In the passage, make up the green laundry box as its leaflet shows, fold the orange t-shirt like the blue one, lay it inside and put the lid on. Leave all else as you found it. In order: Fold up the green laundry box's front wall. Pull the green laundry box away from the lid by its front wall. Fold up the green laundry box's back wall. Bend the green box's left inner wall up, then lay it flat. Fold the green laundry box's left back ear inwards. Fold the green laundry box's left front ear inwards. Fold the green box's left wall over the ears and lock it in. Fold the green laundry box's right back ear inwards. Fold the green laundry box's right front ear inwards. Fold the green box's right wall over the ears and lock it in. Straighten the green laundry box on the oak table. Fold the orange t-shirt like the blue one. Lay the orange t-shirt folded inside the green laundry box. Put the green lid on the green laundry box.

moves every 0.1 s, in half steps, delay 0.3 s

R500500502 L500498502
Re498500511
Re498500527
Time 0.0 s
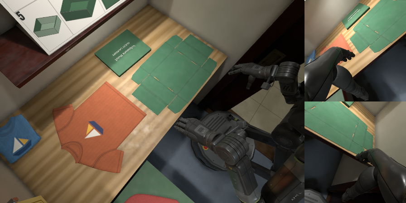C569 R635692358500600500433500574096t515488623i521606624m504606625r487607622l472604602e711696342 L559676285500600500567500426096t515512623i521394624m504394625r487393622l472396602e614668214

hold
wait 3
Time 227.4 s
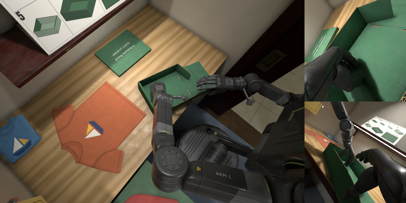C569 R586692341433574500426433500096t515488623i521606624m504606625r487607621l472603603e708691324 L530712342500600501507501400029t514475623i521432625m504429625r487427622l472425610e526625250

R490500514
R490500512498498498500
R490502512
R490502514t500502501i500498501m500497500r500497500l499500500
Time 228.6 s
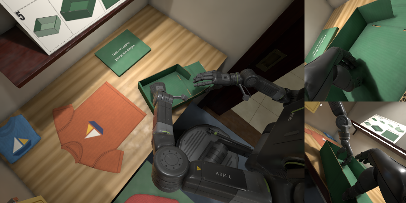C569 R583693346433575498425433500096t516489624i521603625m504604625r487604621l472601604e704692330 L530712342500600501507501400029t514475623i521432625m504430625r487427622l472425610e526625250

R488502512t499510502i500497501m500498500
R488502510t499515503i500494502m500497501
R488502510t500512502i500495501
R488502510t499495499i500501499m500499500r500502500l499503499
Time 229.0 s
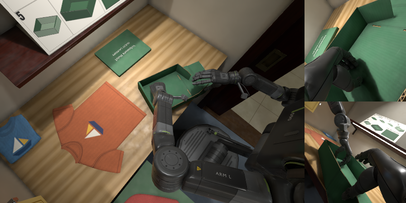C569 R581693348434575498425434500096t516491624i521603625m504603625r487602621l473599605e703692332 L530712342500600501507501400029t514475623i521432625m504430625r487427622l472425610e526625250

R488502512t499490498m500501499
R488502512t499490498i500503499r500499500l500500501
R488502510t499499500i500500501r500496500
R487502508t500509502i500496501m500498500r500495500l501495502
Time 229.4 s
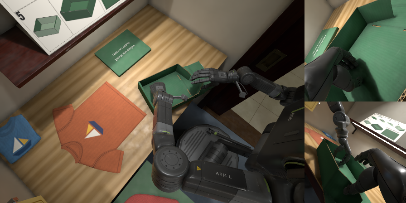C569 R579693350434575498425434500084t516500626i521597626m504600626r487600621l472599605e701692334 L530712342500600501507501400029t514475623i521432625m504430625r487427622l472425610e526625250

R485502507t499510502
R485502507
R485502507t500505501i500499500m500499500
R485502509t500504501i500499500m500499500r500499500l499503499
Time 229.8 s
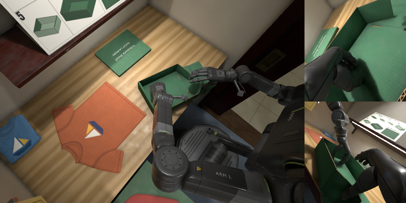C569 R578694352434575498425434500093t516492624i521599626m504601625r487597621l473597606e699692336 L530712342500600501507501400029t514475623i521432625m504430625r487427622l472425610e526625250

R485500509m500499500l499503499
R485502507
R485502505
R486502502
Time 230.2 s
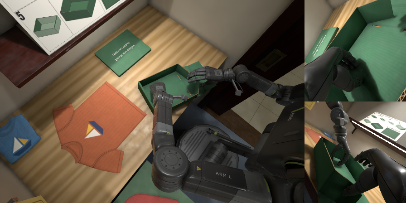C569 R575694353434575498425433500084t515498626i521596626m504599625r487595621l473593608e697693337 L530712342500600501507501400029t514475623i521432625m504430625r487427622l472425610e526625250

R486502502t499502500
R484502503
R484502503
R484502503m500499500r500499500
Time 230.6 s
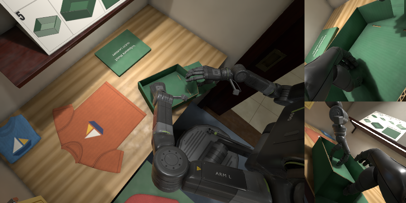C569 R573694353434575498425434500083t516499626i521595626m504599625r487595621l473596607e695693337 L530712342500600501507501400029t514475623i521432625m504430625r487427622l472425610e526625250

R484502503i500499500
R484502501l500499500
R486502500t500502500
R486502498
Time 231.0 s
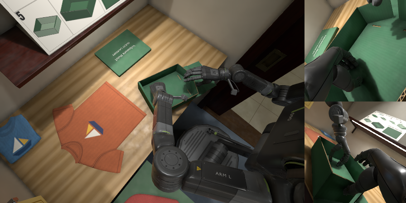C569 R570694353434575498425434500082t516500626i521595626m504598625r488595621l473596607e692694337 L530712342500600501507501400029t514475623i521432625m504430625r487427622l472425610e526625250

R486502498t500502500m500499500
R486502498r500499500
R486504498t500502500i500499500l500500501e486504488
R485504496t500503500
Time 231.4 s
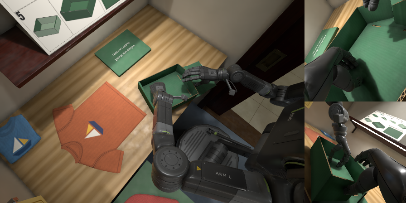C569 R568694353434575498425434500081t516500626i521594626m504598625r488594621l473594607e690694337 L530712342500600501507501400029t514475623i521432625m504430625r487427622l472425610e526625250

R485502496m500499500
R487502496r500499500l500499500
R487502494i500499500m500499500r500498500
R487502494t500502500m500499500
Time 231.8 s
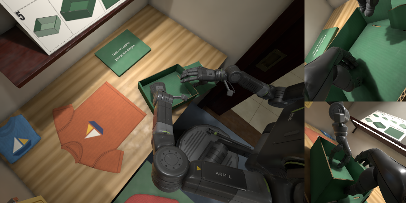C569 R566695352434575498425434500079t516502626i521593626m504597625r488593621l473594607e687695335 L530712342500600501507501400029t514475623i521432625m504430625r487427622l472425610e526625250

R487502494l499502499
R487502494t500502500m500499500
R487502494t500502500i500499500m500499500
R489502494t500503500m500499500r500499500l499503499
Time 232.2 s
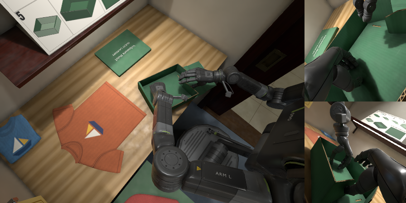C569 R564695351434575498425434500077t515503626i521592626m504596625r488592621l473590609e685695334 L530712342500600501507501400029t514475623i521432625m504430625r487427622l472425610e526625250

R491502493t500505500i500498500m500498500e496500499
R490502491t500506500i500497500m500498500r500499500l499502499e498500502
R490502491t501507500i500496500m500497500r500498500e498500502
R490502491500500500500t501508500i500496500m500496500l500501500e496500499
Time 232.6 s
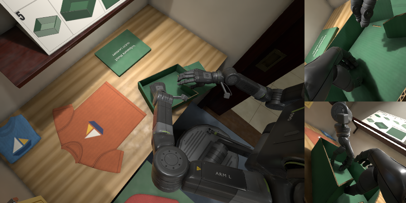C569 R562695349434575498425434499075t515504625i521592626m504595625r488591621l473589609e683696333 L530712342500600501507501400029t514475623i521432625m504430625r487427622l472425610e526625250

R490502491t501509499i500495499m500496500e496500499
R491502493t501510499i500494499m500495500e496500499
Rt500492499i500502499m500498500e498502500
Rt500488499
